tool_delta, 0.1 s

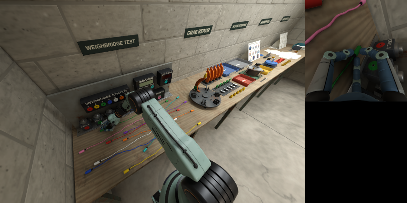R -377 700 430, -72 57 -40, -67 -41 62, 18, tips 0 -15 145, 16 9 146, -14 10 146. Base. Camera 1567, 0 69 72, 100 0 0

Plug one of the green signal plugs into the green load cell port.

R496499504500500500494t500501502i496498500m503496501
